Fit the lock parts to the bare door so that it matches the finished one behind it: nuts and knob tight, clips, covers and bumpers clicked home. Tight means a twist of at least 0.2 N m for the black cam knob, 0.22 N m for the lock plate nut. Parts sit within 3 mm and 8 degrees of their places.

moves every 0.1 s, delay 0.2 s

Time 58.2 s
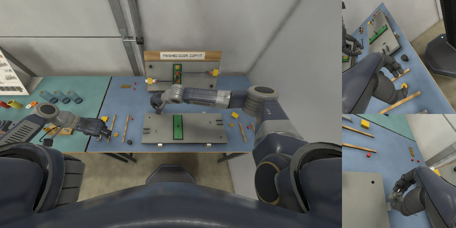C560 R480643345496600502419496559015t515529624i523559625m505558626r490543556l478542551e579579310 L410641301500600500400500501032t515476624i524430625m506430625r490460566l478461560e377571232 E500560

hold
hold
R511499496500503500500
R522499494500507500500
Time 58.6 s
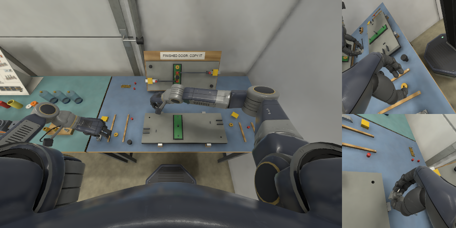C560 R480644345496600502419496559015t514528625i523558625m506558626r490543556l478542551e579579310 L411641301500600500400500501032t515476624i524430625m506430625r490460566l478461560e377571232 E500560

R530499493500509500500
R535499493500510500500e527506483
R544500492500513500500e532507476
R552500490500516500500e537508468
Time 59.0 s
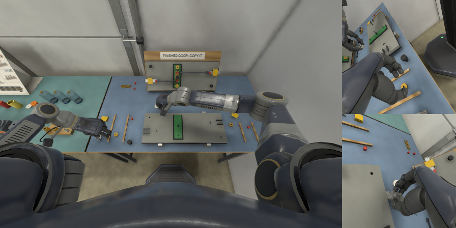C560 R492643343497600503427496569015t514528625i523558625m506558626r490543556l478542551e589582304 L411641301500600500400500501032t515476624i524430625m506430625r490460566l478461560e377571232 E500560

R557499488500518500500e537508462
R559499488499518499500e536507458
R559500488499518499500e532504456
R559500488500518500500e529501453
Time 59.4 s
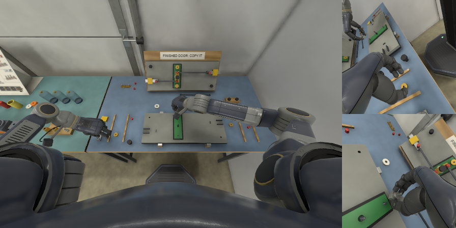C560 R516643339497600503448496585015t514528625i523558625m506558626r490543556l478542551e605586287 L410641301500600500400500501032t515476624i524430625m506430625r490460566l478461560e376571232 E500560

R559500488500519500500e526498451
R559500488499519499500
R558501488499518499500
R554502489500516500500
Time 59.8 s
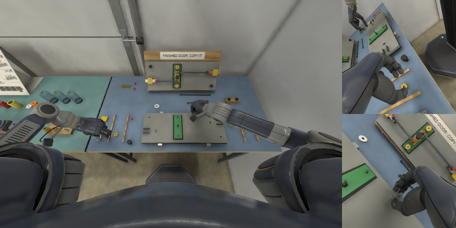C560 R542643334498600504474496597015t514528625i523558625m506558626r490543556l478542551e617585265 L410641301500600500400500501032t515476624i524430625m506430625r490460566l478461560e376572232 E500560

R546504491500514500500e509493464
R536507493500511499500
R523512495500507499500
R512515497500504500500
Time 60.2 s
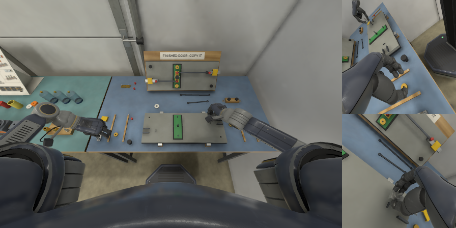C560 R562645331499600504496496600015t514528625i523558625m506558626r490543556l478542551e620583248 L410641302500600500400500501032t515476624i524430625m506430625r490460566l478461560e376572233 E500560

R506510498
hold
R500500499
hold
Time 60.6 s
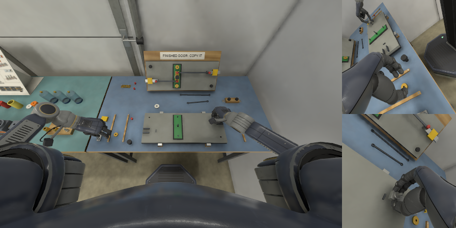C560 R566650330499600504499496600015t514528625i523558625m506558626r490543556l478542551e620585244 L410641302500600500400500501032t515476624i524430625m506430625r490460566l478461560e376571232 E500560

R500500499499501499500
R500501499499501498500
R500502499499502497500
R500503498
R500503499499500499500
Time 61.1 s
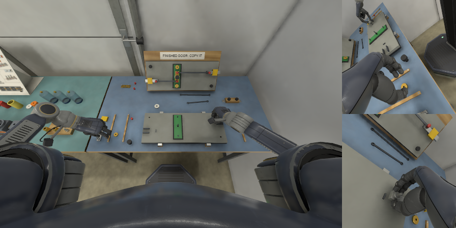C560 R566650330501600503500497600015t514528625i523558625m506558626r490543556l478542551e619586245 L410641302500600500400500501032t515476624i524430625m506430625r490460566l478461560e376571232 E500560

R500504499t502519495i499493498m500489494
R501504499
hold
R500501499
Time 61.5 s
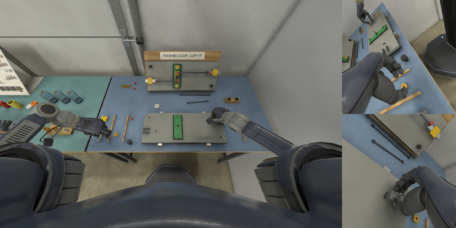C560 R565652330503600502501498600015t514528625i524558625m507558625r490543556l478542551e619587246 L410641302500600500400500501032t515476624i524430625m506430625r490460566l478461560e376571232 E500560

R500500499
hold
hold
hold
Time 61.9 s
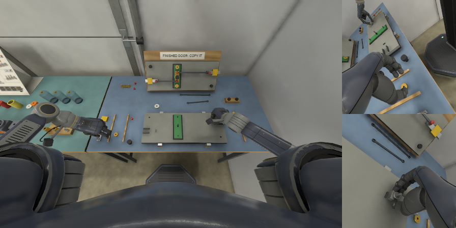C560 R566653329503600502501498600015t515528625i524558625m507558625r490543556l478542551e618587246 L410641302500600500400500501032t515476624i524430625m506430625r490460566l478461560e376571232 E500560

R500504499
R500508499
R500506499
hold
hold
